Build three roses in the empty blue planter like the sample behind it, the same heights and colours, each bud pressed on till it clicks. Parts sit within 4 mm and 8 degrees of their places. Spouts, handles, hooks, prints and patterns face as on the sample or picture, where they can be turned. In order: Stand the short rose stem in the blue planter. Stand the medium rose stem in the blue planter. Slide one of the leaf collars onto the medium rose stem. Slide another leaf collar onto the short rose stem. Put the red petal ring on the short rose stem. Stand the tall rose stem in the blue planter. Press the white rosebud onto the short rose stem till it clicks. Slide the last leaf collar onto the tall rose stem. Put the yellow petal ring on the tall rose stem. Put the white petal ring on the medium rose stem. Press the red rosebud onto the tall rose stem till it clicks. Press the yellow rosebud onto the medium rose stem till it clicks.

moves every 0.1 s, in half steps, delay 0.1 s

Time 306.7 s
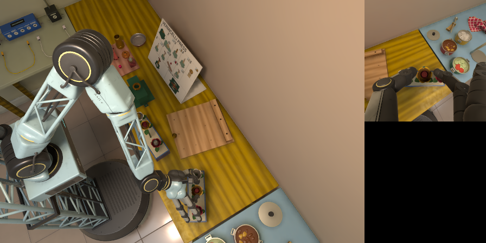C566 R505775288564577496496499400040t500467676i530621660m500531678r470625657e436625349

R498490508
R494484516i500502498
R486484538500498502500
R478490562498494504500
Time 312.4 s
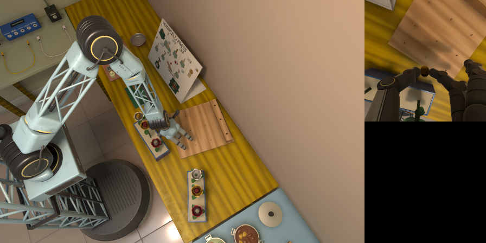C566 R476822372516597516575498434019t500477675i530600674m500519677r470601674e433646380

Ri500497501r500498501
R502490498
R504478494500498500500i500498501r500497501
R506456484500494500500
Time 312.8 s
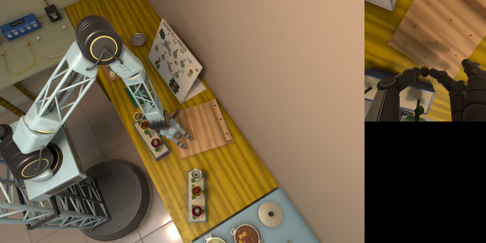C566 R477821372516597516576498434019t500477675i530596676m500519677r470598675e433645380

R510440472500490500500
R520424458500488500500r500498501
R526420444500486502500
R532422430500486502500
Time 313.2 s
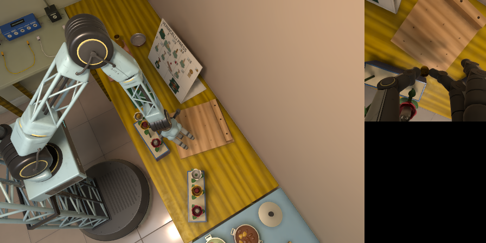C566 R480805364515597517581498442019t500477675i530595676m500519677r470595676e432629364

R536430420500486502500
R538440414500484502500
R542448410498484500500e498480464
R544458404498486500500e506490466
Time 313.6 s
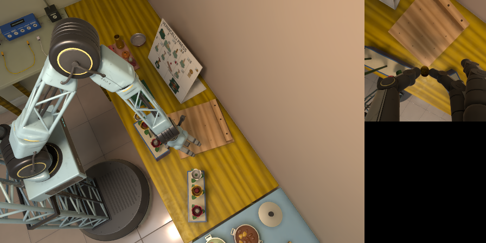C566 R488792346513597518587498451019t500477675i530595677m500519677r470595677e430622352

R544464402500486500500e516498462
R544472402500484500500
R546478400500484500500
R544486404500488500500
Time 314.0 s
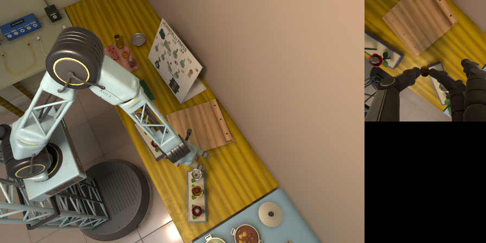C566 R498785325510597520592498461019t500477675i530595677m500519677r470595677e435622343

R540494410500490500500
R534502426e532522468
R528506442500496500500e528522478
R518510464
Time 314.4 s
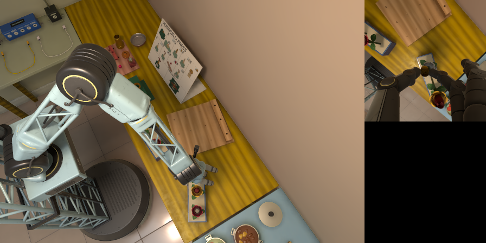C566 R504785310509597521594499466018t500477675i530595677m500519677r470595677e440625336

R510510478
R504506490
hold
hold
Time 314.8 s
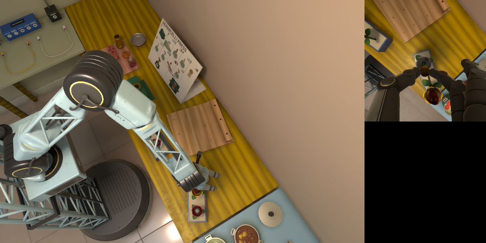C566 R506787306509597521594499467018t500477675i530595677m500519677r470595677e444628333

hold
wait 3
R500500502
R500502506
R500502510
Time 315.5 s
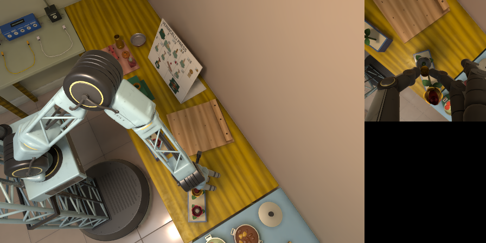C566 R506787306509597521594498466018t500477675i530595677m500519677r470595677e444628333

R500504512
R500506510
R500510506
R502510504
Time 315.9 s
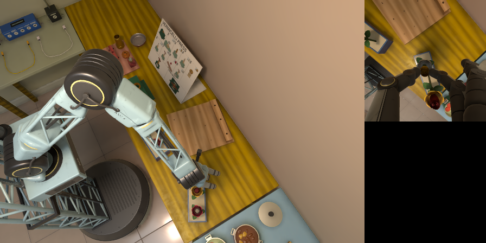C566 R506788308509597521594498466018t500477675i530595677m500519677r470595677e444628334

R502510502
R500510502
R498508500
R498506500
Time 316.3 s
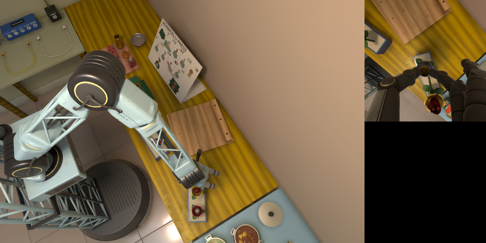C566 R507790309509597521594498466018t500477675i530595677m500519677r470595677e445629334

R500506500
R500508500
R500508500
R500508500
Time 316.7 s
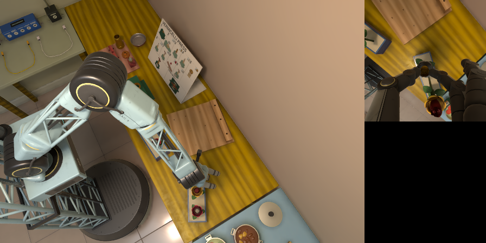C566 R507792309509597521594498467018t500477675i530595677m500519677r470595677e446630334

R500508500
R500508498
R500508498
R500506500
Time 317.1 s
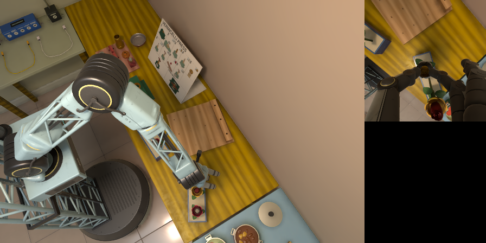C566 R507793308509597521594498466018t500477675i530595677m500519677r470595677e447631333

R500500500
hold
R498500500
hold
hold
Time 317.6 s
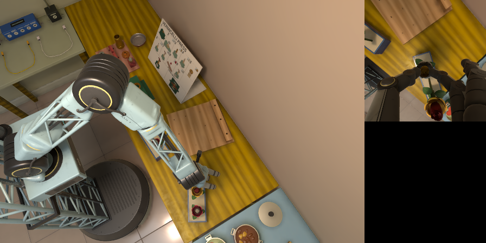C566 R507793308509597521594498466018t500477675i530595677m500519677r470595677e447631333

hold
R500504500t500516495i500501499m500476490r500501499
R500508500t500525489i500502499m500464481r500502499
R500512500t500527488i500501499m500460478
R500518502t500527487m500459477r500500499
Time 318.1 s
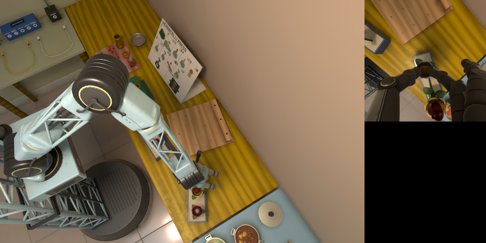C566 R507794308509597521594498466017t500478675i530596676m500519677r470596676e447631333

R500520502t500527488i500499500r500499500
R498524502
R498524502
R498526502
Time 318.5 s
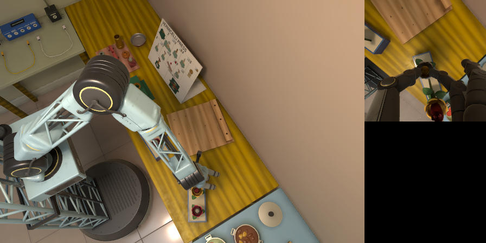C566 R507794308509597521594498466017t500478674i530595676m500519677r470595676e448632332

hold
hold
R500520504
R500516504
R500510502
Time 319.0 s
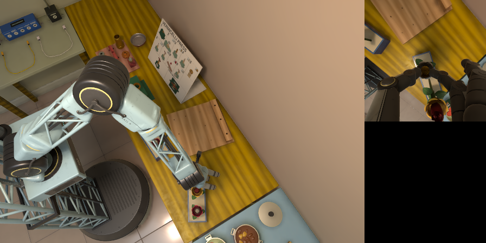C566 R507794308509597521594498466017t500479674i530595676m500519676r470595676e448632332

R498502502t500520492m500468485
R498500502t500507497m500488496
R500496502t500500499m500500501
R500496502m500501500
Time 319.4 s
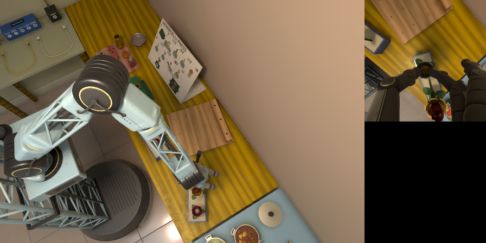C566 R507794308509597521594498466020t500477675i530595676m500520677r470595676e447631333

R500496502t500500499
R500496500m500500499
R500494500t500498500m500502499
R500492500t500493501i500510495m500507500r500510495
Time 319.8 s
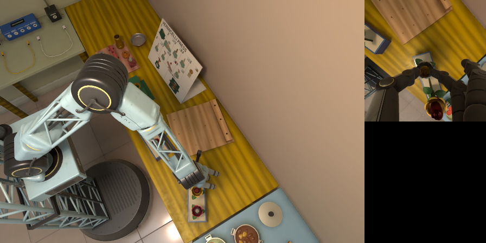C566 R507793309509597521594498466023t500475674i530595676m500522677r470595676e447631333

R500490500t500491501i500516491m500509500r500516491
R500484500t500494501i500517490m500507501r500517490
R500480500i500515490m500503501r500515490
R500476500i500511492r500511492
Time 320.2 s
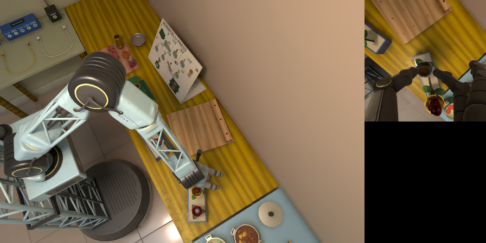C566 R507790309509597521594498466038t500469675i530611667m500530678r470612667e445629333

R500476500i500509494r500509493
R500480500t500499500i500506495r500507495
R500486500i500504497
R500492500r500502498
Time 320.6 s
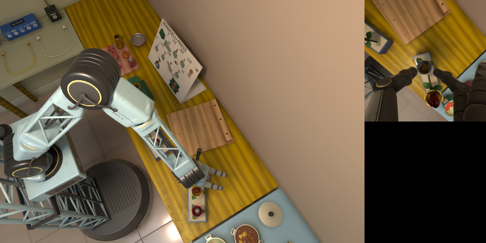C566 R507785309509597521594498466039t500468675i530621660m500530678r470624657e442626334

Ri500504496
Ri500502498r500501499
Ri500502498r500503497
Rr500503497
